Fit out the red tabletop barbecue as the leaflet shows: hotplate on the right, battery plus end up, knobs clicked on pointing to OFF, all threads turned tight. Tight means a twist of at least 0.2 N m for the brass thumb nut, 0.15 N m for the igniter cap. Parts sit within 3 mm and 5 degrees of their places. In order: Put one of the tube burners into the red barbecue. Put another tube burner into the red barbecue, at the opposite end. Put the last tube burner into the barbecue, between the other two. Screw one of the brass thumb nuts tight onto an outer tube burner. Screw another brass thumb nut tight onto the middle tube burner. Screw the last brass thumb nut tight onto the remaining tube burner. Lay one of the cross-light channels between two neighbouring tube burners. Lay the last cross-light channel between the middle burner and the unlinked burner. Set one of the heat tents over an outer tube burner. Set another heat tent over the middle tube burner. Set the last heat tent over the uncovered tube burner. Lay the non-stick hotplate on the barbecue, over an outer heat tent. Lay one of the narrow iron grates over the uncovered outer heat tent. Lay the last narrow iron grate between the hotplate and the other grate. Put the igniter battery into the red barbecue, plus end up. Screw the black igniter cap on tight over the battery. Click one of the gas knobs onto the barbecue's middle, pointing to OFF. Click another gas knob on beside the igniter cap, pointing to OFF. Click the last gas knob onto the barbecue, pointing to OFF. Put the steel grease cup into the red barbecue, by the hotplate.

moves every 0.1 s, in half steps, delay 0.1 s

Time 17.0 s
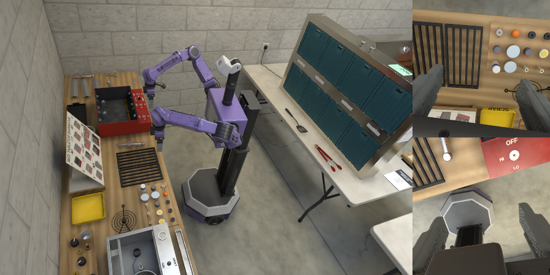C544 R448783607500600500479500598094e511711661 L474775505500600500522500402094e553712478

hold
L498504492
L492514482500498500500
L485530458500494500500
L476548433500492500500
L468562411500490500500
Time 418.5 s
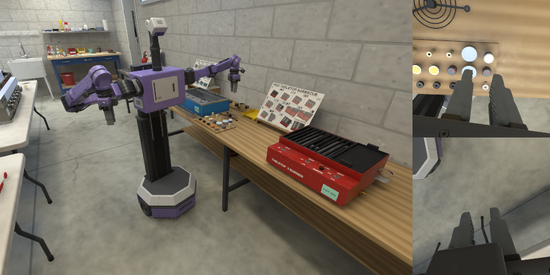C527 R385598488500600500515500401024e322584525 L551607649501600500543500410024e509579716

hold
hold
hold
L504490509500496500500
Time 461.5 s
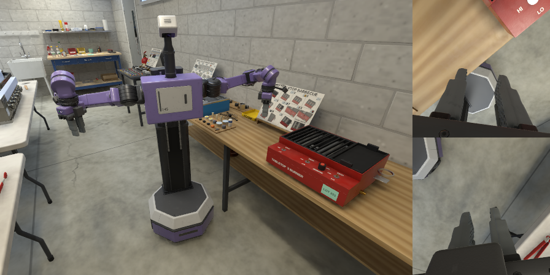C527 R361599463500600500470500405024e321584523 L580607535501600500468500405038e572572612

B428498531
B425498531
B423498531
B423497533
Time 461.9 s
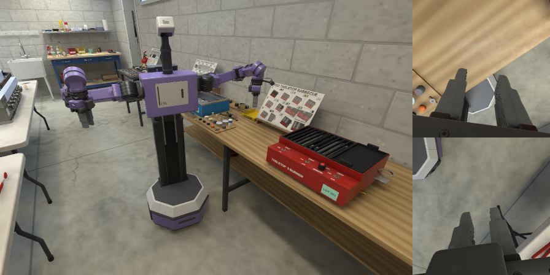C527 R361598483500600500478500402024e316584539 L573607574501600500476500403038e559572649

B424497533
B427498531
B430498528
B434498527
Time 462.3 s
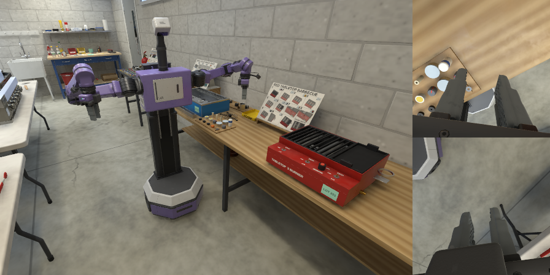C527 R359598504500600500487500401024e310584556 L562607614501600500485500401038e541572688

B440498526
B447499521
R501502498 B454499518
L502502494 B462499515
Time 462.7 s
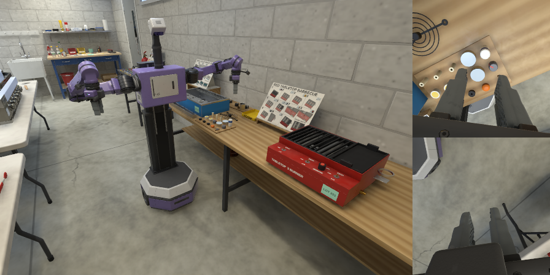C527 R356598521500600500494500400024e303584569 L551607644501600500492500400038e524572717

B472499513
B481500507
hold
hold
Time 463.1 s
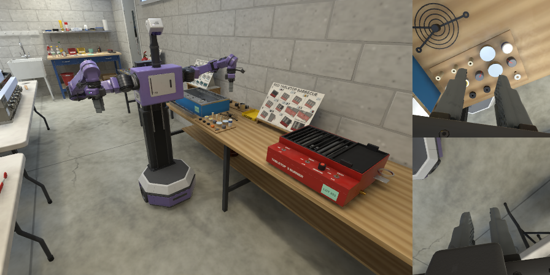C527 R354598528500600500497500400024e299584576 L546607657501600500495500400038e515572732

hold
hold
hold
hold
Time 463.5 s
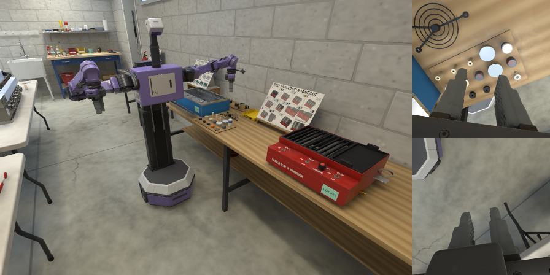C527 R355599527500600500497500400024e299584576 L546607656501600500495500400038e515572732

hold
hold
L507490506500496500500
L518482518500492500500
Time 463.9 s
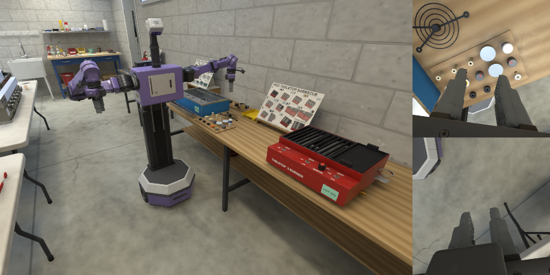C527 R355599527500600500497500400024e299584576 L546607657501600500495500400038e515572732

L542486541500478500500
L565500563500468500500
L585512581500458500500
L593516589500454500500
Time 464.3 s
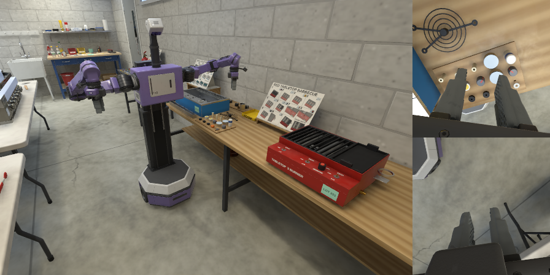C527 R355599527500600500497500400024e299584576 L554605664501600500509500400038e513571734

L594516592500452500500
L592514593501452498500
L585514593501452498500
L574514596501452498500
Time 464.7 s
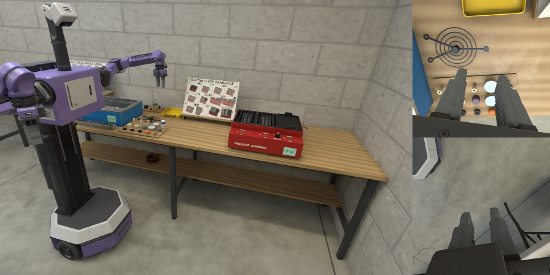C526 R358594419500600500564500423024e285580419 L418604676500600500589500454038e337567679

L475516613502452499500
L458516605502452499500
L439516595502452499500
L422514587502452499500
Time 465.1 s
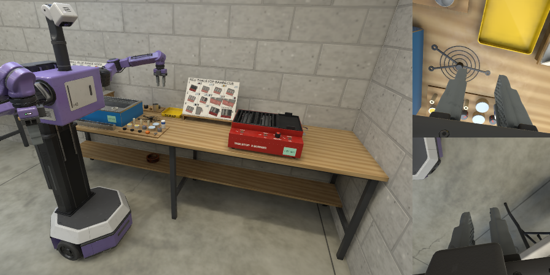C526 R359594419500600500564500423024e285580419 L414607695500600500598500482038e334567679

L407514578500454500500
L397514572500454500500
L390514569500454500500
L389514568500452500500
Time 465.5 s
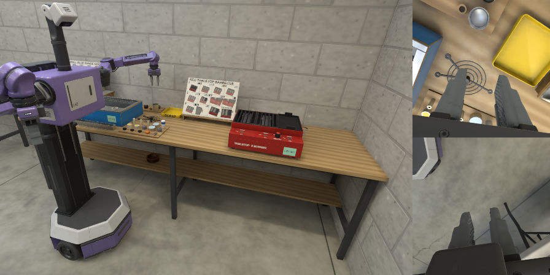C526 R358594419500600500564500423024e285580419 L398609709500600500600500510038e323566677

L389514568500452500500
L389516568500452500500
L387516569501452502500
L387516569501454502500
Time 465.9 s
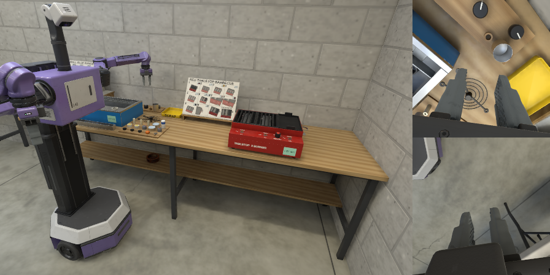C526 R358594419500600500564500423024e285580419 L378612721501600500593499538038e311566673

L389514568500454500500
L389514568500454500500
L389514568500452500500
L389516568501452502500e486506492
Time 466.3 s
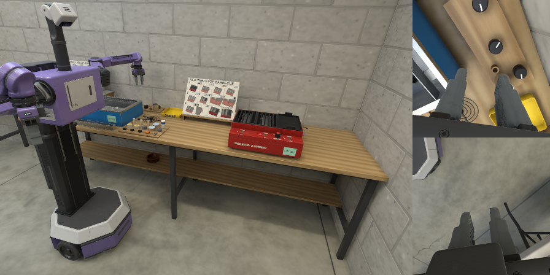C526 R358594419500600500564500423024e285580419 L359614733501600500578499562038e304565670

L389518568500452500500e490514495
L392520566500454500500e498518501
L411536554500462500500
L436550541501472502500
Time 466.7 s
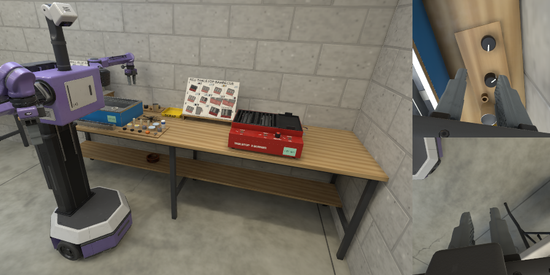C526 R358594419500600500564500423024e285579419 L340618744501600500558500582038e302567669

L467552523
L488538510
L499520503
hold
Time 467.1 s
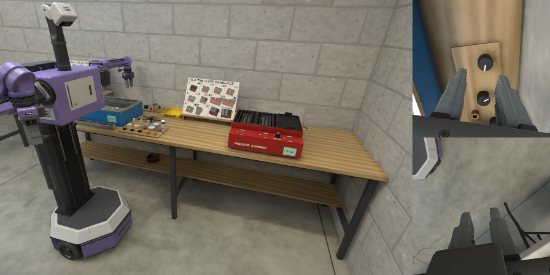C526 R359594419500600500564500423024e285579419 L333626748500600500550500587038e303571670

hold
hold
L500500500
L500502500500500500512
L506510498
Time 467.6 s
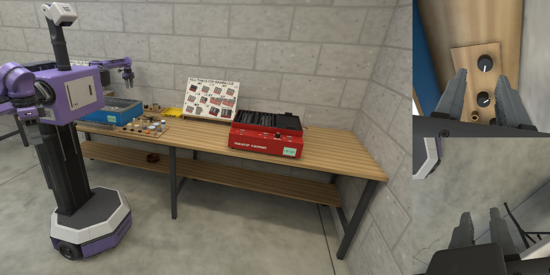C526 R358594419500600500564500423024e285579419 L333626748500600500550500587038e303571670

L512524497
L527548495
L539572494
L548588493e518542510
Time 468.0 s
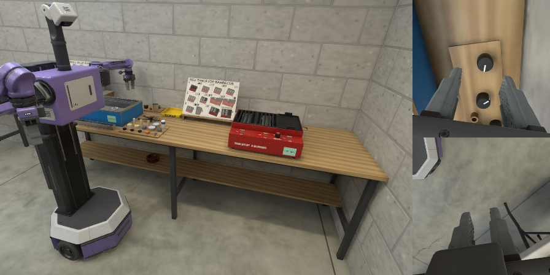C526 R358594419500600500564500423024e285579419 L336631748500600500550500587050e303573670

L550594492e520546509
L545584493
L533570493
L519548497
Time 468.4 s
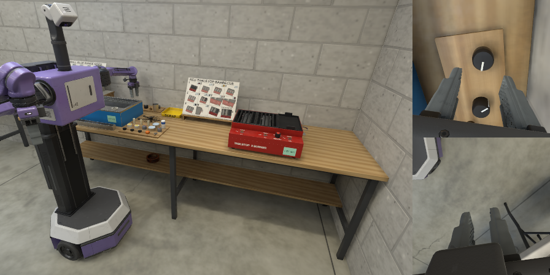C526 R359594419500600500564500423024e285580419 L344647746500600500550500587050e307580672

L508530497
hold
L500504500
hold
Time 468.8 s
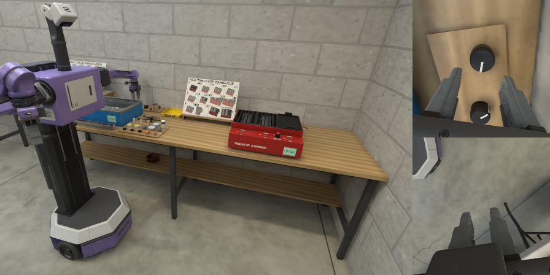C526 R358594419500600500564500423024e285580419 L346652746500600500550500587050e308582672

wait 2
L493492504
L484492508
L482522509
L487562506e512534500
L495580503e516542499
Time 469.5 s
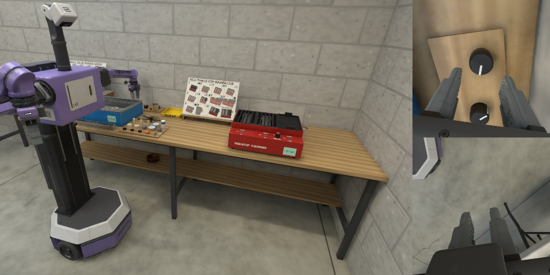C526 R358594419500600500564500423024e285580419 L344652747500600500550500587050e308582672

L499570503e516540499
L501548502e512522500
L500532500e509518499
Le503508498
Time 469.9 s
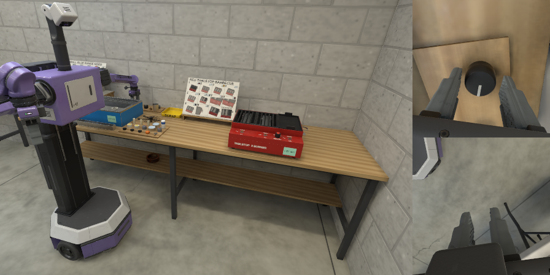C526 R359594420500600500564500423024e285580419 L343664748500600500550500587050e311589673

hold
L500502500
hold
hold
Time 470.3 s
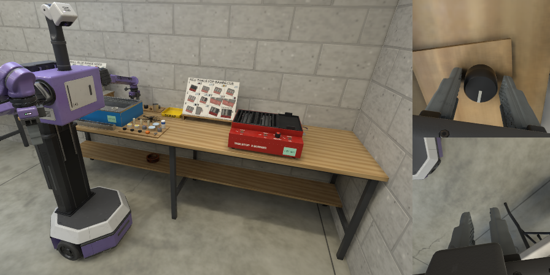C526 R358594419500600500564500423024e285579419 L343666748500600500550500587050e312590673

L500500500500500500480
hold
hold
hold
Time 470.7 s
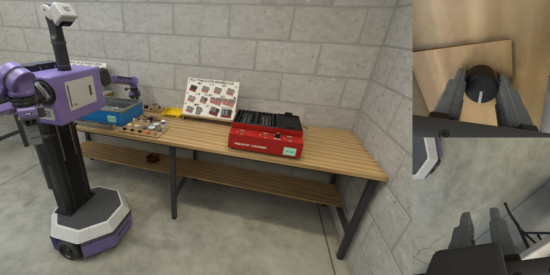C526 R358594419500600500564500423024e285579419 L343666748500600500550500587039e312590673

L500496500
L500484500
L502464499
L502430499500498500500
L504398495500496500500
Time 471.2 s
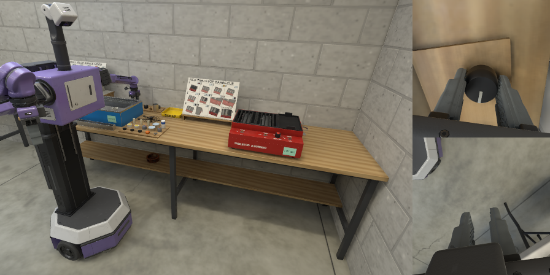C526 R359594419500600500564500423024e285579419 L343664748500600500550500587039e311589673

L515380486500492500500e470442493
L532378475499486498500e478440495
Re500502500 L555392460499474498500e485442495
L577410449499464498500e492440495
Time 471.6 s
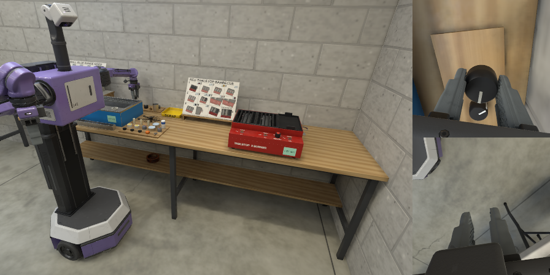C526 R358594419500600500564500423024e285580419 L345646746500600501546499589039e307579672

L591438438498458501500e506446501
L597454432498456501500e511454502
L600466430497454499500e520456506
L600470430499452498500e526456507
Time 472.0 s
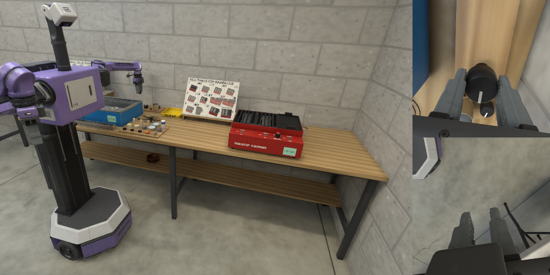C526 R358594419500600500564500423024e285580419 L359633736500600501525499597039e306570671

L600474430499452498500e534456509
L600472430499452498500e540460510
L600472430497454499500e544464510
L601472431499454498500e550468511
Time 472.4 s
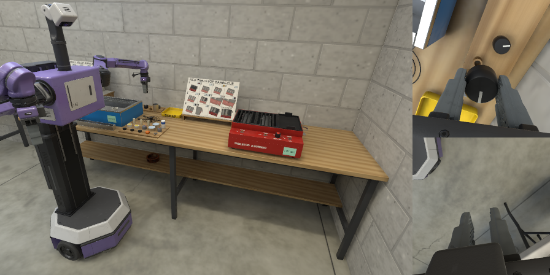C526 R358594419500600500564500423024e285580419 L377628724500600501497499600039e311562673

L599472432499454498500e551470510
L599472432499454498500e556474510
L598472431499454498500e560478509
L598472431499454498500
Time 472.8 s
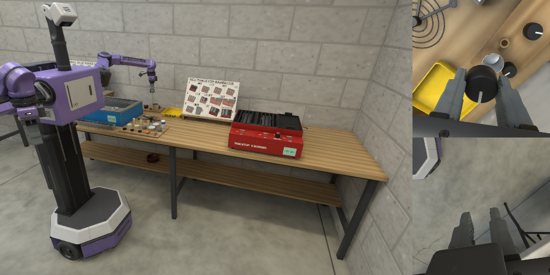C526 R359594419500600500564500423024e285580419 L394622713500600501469499595039e320556674

L598472431500452500500
L598472431500452500500
L598472431499452498500
L599472432499454498500
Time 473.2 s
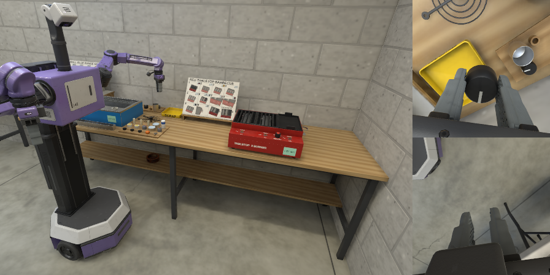C526 R358594419500600500564500423024e285580419 L411618701499600501444499583039e332553676

L598472434499454498500
L599472432499454498500e584540506
L598474431499452498500e589568505
L598474431499452498500e595596501
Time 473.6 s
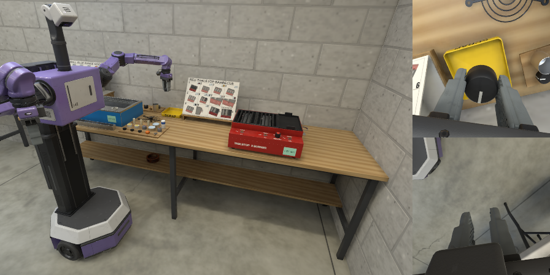C526 R358594419500600500564500423024e285580419 L428613689500600500423499564039e345556676

L598474434500452500500
L599472432502454499500e620600469
Re497498499 L599472432502454499500e624572453
Re497498499 L600470430502454499500e616536441
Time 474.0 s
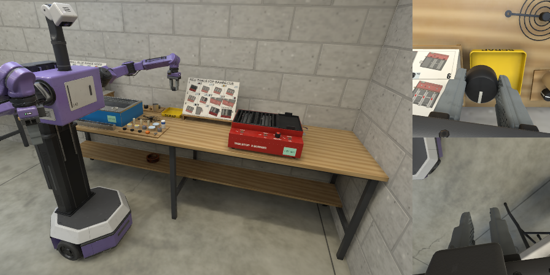C526 R358594419500600500564500423024e285580419 L445608677500600499408500540039e364573675

Re499500498 L600468430502454499500e611502432
Re499500498 L598468431502454499500e602478429
Re499500498 L591472438503458498500e585466432
L577480449503464498500e565464438
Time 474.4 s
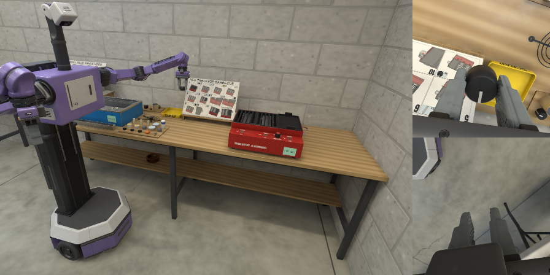C526 R359594419500600500564500423024e285579419 L462604665499600499401499513039e384577664

L551494468503476498500
L525506484
L508510497
hold
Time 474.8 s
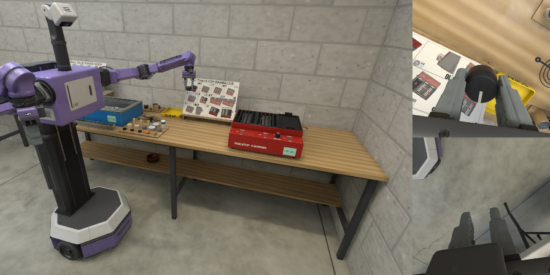C526 R359594419500600500564500423024e285579419 L473602658499600501400499496039e393572655

L499502503
hold
hold
B502500499
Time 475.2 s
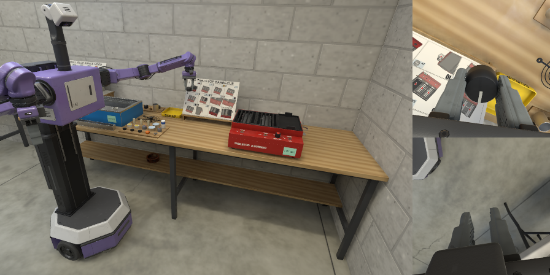C526 R359594419500600500564500423024e285579419 L473603658500600501400500496039e393572655

B508500496
B518500491
B529500485
B539499479
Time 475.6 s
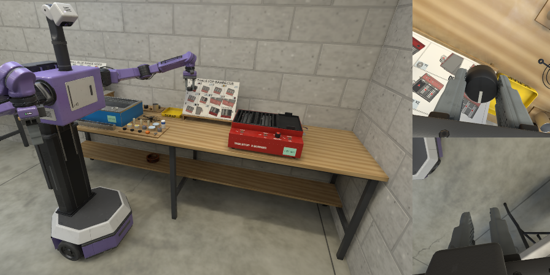C526 R360594419501600500564499423024e287579418 L476602657500600501400500497039e396572654

L507504496 B548499473
R501502497 B556498471
B563498470
B568498467
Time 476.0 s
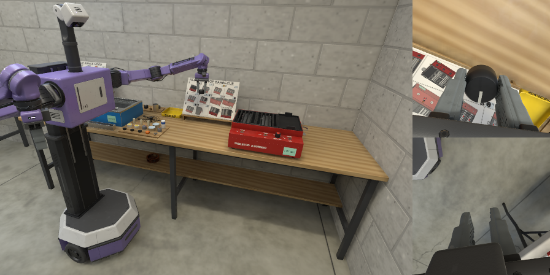C526 R369594410500600500559500419024e296579415 L500603641500600501400500503039e420572643

L503500498 B572497466
B575497464
B576497464
B576497466
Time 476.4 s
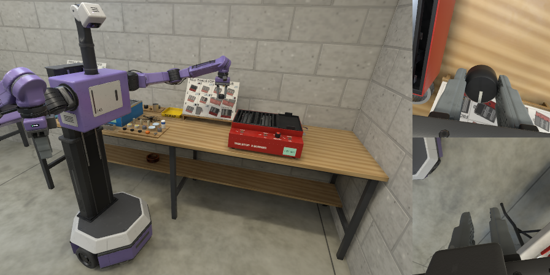C526 R382594397500600500550500414024e309579408 L535603613500600501401500513039e455572623

B574497465
B570498468
B565498470
B559498473
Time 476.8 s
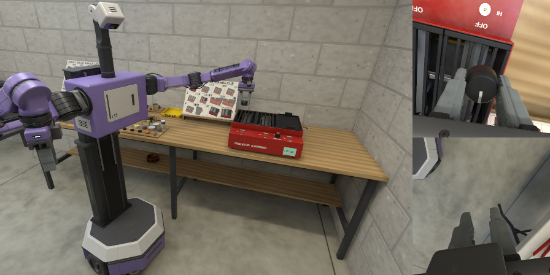C526 R395594381500600500542500409024e323579400 L568603582500600501402500522039e490572599

B553498474
B544499481
R498498501 L497498502 B535499485
R499498503 L496498505 B524499490
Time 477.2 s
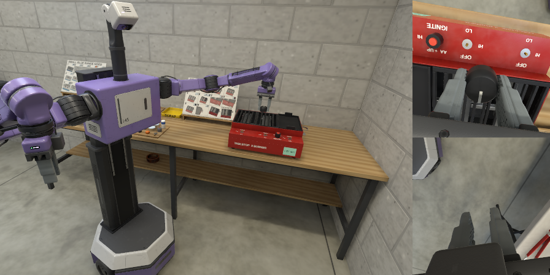C526 R403594368500600500535500406024e333579393 L590603556500600501404500529039e513572580

B514500493
hold
hold
hold
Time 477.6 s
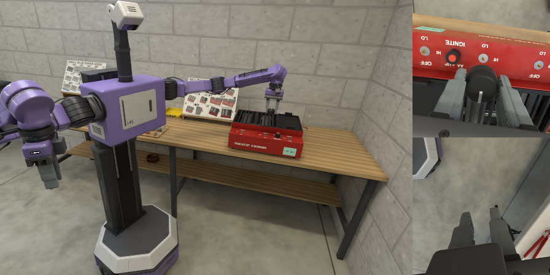C526 R406594364500600500533500406024e336579390 L597603549500600501405500531039e520572574

hold
hold
hold
hold
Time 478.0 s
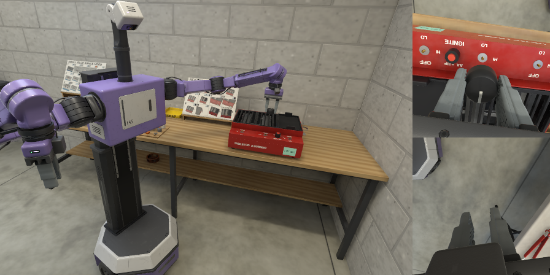C526 R406594365500600500533500406024e336579390 L596603549500600501405500531039e520572574

hold
L499502506
L500510512
L501546523
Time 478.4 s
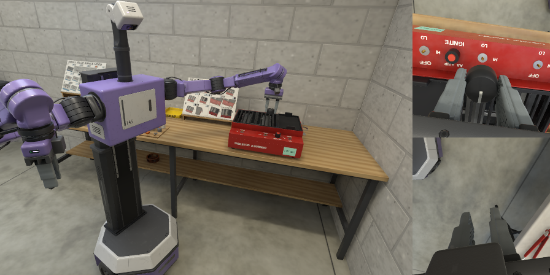C526 R405594365500600500533500406024e336579390 L596603549500600501405500531039e520572574

L500584531500498500500
L501606532
L502602525
L500574514e492524517
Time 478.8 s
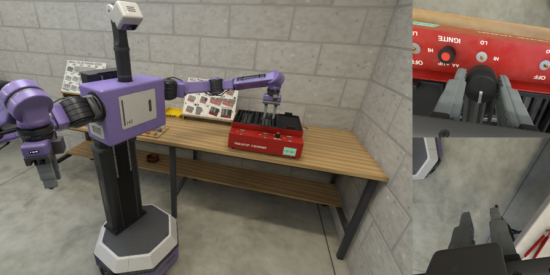C526 R405594365500600500533500406024e336579390 L596614553500600501405500530039e518576578

L499546506e494522509
L498520501e498512504
hold
L500502500
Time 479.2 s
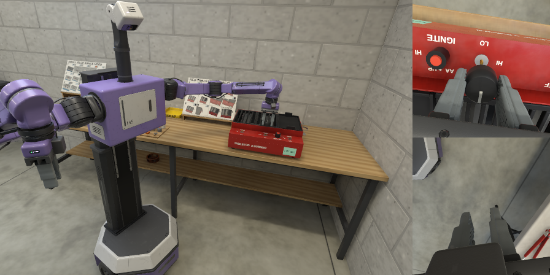C526 R406594365500600500533500406024e336579390 L596625555500600501405500530039e517580581

hold
hold
L500512500
L500526500
L500548500
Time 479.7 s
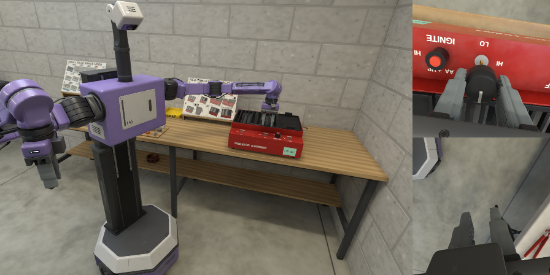C526 R406594365500600500533500406024e336579390 L596625555500600501405500530039e517580581

L500560500
L500556500
L500544500
L500528500
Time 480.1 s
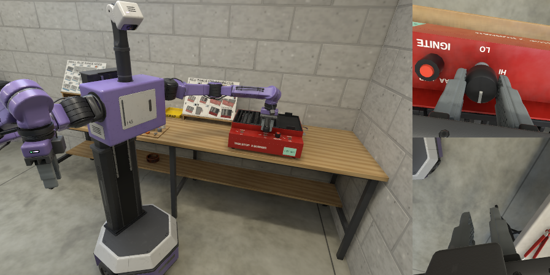C526 R406594365500600500533500406024e336579390 L596634555500600501405500530039e517582581

L500520500
hold
hold
L500502500
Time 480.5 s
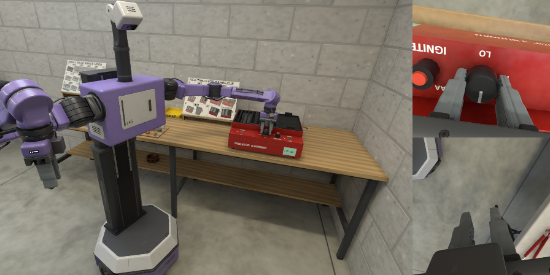C526 R405594365500600500533500406024e336579390 L596638555500600501405500530039e517583581

hold
hold
L500504500
L500510500
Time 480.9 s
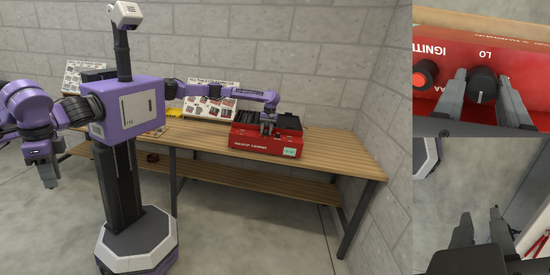C526 R405594365500600500533500406024e336579390 L596639555500600501405500530039e516583581

L500516500
L500518500
L500520500
L500524500
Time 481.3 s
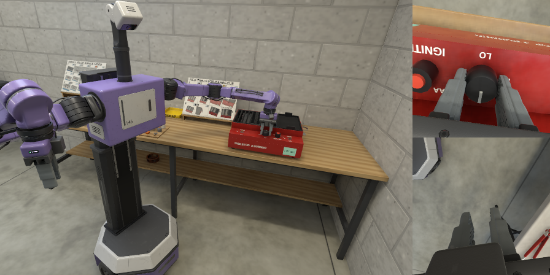C526 R405594365500600500533500406024e336579390 L596640555501600501405501530039e517583581

hold
hold
L501514502
L501508502
L501500502
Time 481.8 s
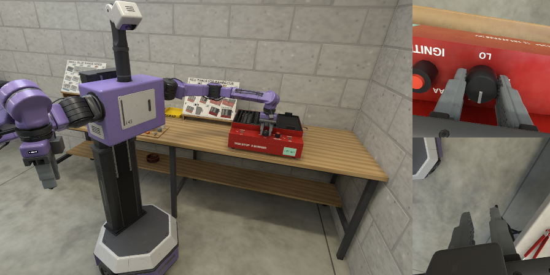C526 R405594365501600500533500406024e336579390 L596640555501600501405501530039e517583581

L500494500
hold
hold
hold
